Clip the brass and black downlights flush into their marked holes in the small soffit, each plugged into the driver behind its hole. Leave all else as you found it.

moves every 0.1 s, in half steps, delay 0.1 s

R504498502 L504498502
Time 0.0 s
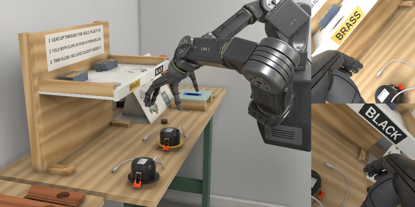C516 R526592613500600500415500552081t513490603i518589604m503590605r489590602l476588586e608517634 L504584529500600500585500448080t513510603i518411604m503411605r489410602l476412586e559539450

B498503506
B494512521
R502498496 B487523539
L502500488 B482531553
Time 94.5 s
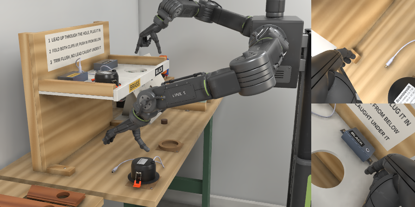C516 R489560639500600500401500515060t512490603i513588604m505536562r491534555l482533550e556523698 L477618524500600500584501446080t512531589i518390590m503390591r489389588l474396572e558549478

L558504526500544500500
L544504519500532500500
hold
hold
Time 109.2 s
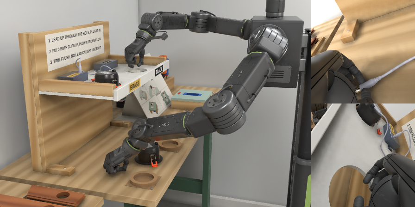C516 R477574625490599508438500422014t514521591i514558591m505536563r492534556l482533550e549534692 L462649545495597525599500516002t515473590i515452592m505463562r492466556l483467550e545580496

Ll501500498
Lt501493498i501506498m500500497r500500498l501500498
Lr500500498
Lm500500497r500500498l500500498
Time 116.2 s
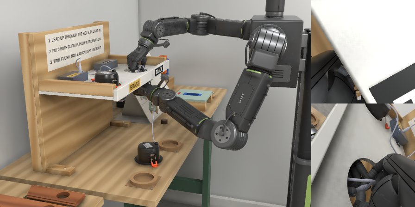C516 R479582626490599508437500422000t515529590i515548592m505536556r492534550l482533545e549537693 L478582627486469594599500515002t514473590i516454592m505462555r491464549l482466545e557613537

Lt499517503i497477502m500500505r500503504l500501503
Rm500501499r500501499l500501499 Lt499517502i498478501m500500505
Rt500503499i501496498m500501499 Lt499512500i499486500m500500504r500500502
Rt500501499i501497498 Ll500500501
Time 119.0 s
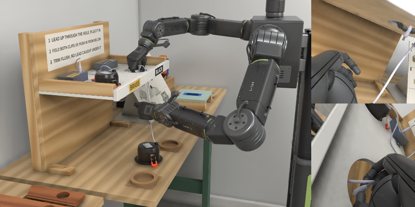C516 R479581625490599508437500422002t514528590i516547591m505537555r492535549l482534544e550537693 L491610596507543590596520483035t513493593i513428594m505463563r492466555l482467550e560593497

L508524446432506509500
L508524446432506509500
L507524447432504509500
L508524450434500506500
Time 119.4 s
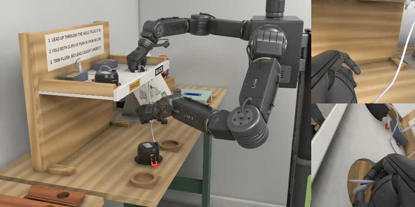C516 R478582625491599508437500422002t516528591i515548592m505537556r492535550l482534545e549537693 L492615586506574567595517472035t513493593i513428594m505463563r492466555l482467550e560589493

L505524453435494504500
L501526455436484502500
L495528459438476501500
L493530462441468500500
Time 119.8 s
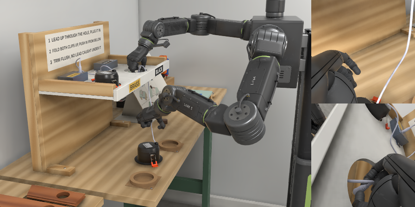C516 R479582625490599508437500422002t516528591i515548592m505537556r492535550l482534545e549537693 L492620576503594535595509470035t513493593i513428594m505463563r492466555l482467550e557586492

L489528465444464500500e461528547
L493520476457472500500e463518539
L496510486473484499500
hold
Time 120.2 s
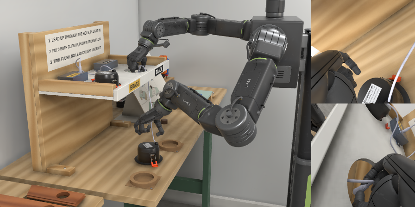C516 R478582625490599508437500422002t516528591i515548592m505537556r492535550l482534545e549537693 L490625569499600505599501486035t513493593i513428594m505463563r492466555l482467550e553590498

hold
Rt499502499
hold
Li500499501
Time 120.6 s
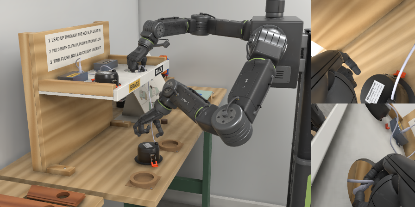C516 R479582625490599508437500422002t516528591i515548592m505537556r492535550l482534545e549537693 L490626568499600500599501488035t513493593i513428594m505463563r492466555l482467550e551591500

Lt500506504i500492502m499498507r500500503
Rt500503499i500496499 Lt500517507i501479502m498484525r499496520l500501509
Lt500527503i503470497m498451533r496469539l498489531
Lt500531491i505474494m499432519r497433531l494456536
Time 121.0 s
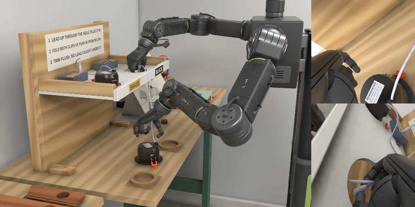C516 R478582625491599508437500422002t515528591i515548592m505537556r492535550l482534545e549537693 L490626569500600500599500488048t513500598i513418596m505461573r491467562l483468552e551591500

Li504484494m500447503r499430510l491432513
Lr501459495l492442490
Lm500489495r501486494l498470482
Lr500493496l501490490
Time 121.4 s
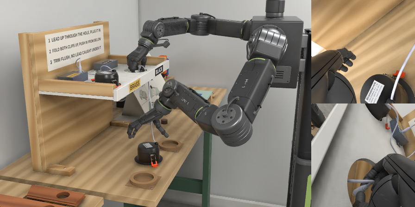C516 R479582625490599508437500422002t514528591i515548592m505537556r492535550l482534545e549537693 L490626568500600500599500488080t513529591i518391590m503395593r489396592l474405580e551591500

L504510502t500495505i500504504m500503504r500502503l503506506
L505536503t500489509i500510508m500511509r500510508l502510510
L507558504500502500500t500489509i500513509m500512509r500512509l502510509
L505564503t500491506i500508506m500509506r500506504
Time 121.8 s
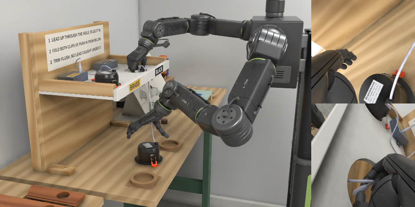C516 R479582625490599508437500422002t514528591i515548592m505537556r492535550l482534545e549537693 L490628569500600500599500488080t513526594i518395594m503395596r489396594l476402578e552591500

L504558502i500506504m500506504r500505503
L502552501t500496502i500504502
L504544502t500501500i500505502m500503501r500502501
L504528502500500500500t500505497i500501501m500501500
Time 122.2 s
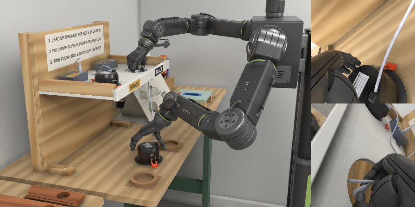C516 R479582625490599508437500422002t514528591i515548592m505537556r492535550l482534545e549537693 L490638569500600500599500487080t513517600i518405601m503405603r489405599l477408582e554594501

Lt500499500
L503502499
hold
Li500501500
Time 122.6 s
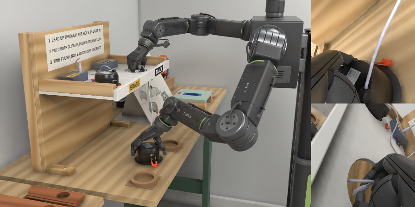C516 R479582625490599508437500422002t514528591i515548592m505537556r492535550l482534545e549537693 L490642569500600500599500487080t513517600i518405602m503406603r489405600l477408582e555595502

hold
Li500500499
Li500500499
hold
Li500500501
Li500500501
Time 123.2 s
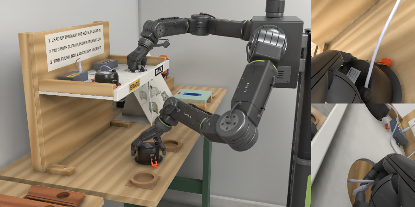C516 R479582625490599508437500422002t514528591i515548592m505537556r492535550l482534545e549537693 L491642569500600500599500487080t513516600i518406601m503406603r489405599l477408582e555595502

hold
L503500499
hold
Lt500499501i500502501m500502501r500502501l500502501
Lt500493504m500507503r500507503l500506504
Lt500488504m500512502r500512502l500509506
Lt500488503m500512501r500511501l500508505
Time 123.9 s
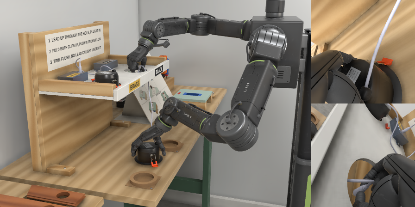C516 R479582626490599508437500422002t514528591i515548592m505537556r492535550l482534545e549537693 L490642569500600500599500487080t513514602i518406602m503408604r489408601l477410584e555595501

Lt500502499m500511500r500511500l500506503
Lt500494502i499509503m500503501r500500501l500501500
Lt500476503i499516505m500506501r500497500
Lt501457500i499521504m500509500r500497500
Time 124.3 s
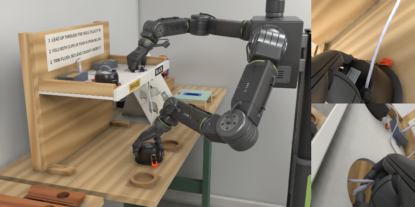C516 R478582626490599508437500422002t514528591i515548592m505537556r492535550l482534545e549537693 L490642569500600500599500487080t513511603i518408603m503416605r489420602l477418589e555595501

L502500501t501458500m500512500r500505500l500499500
Lt501463499i499519504m500513500
Li499519504m501515500r500502500
Lr501497500
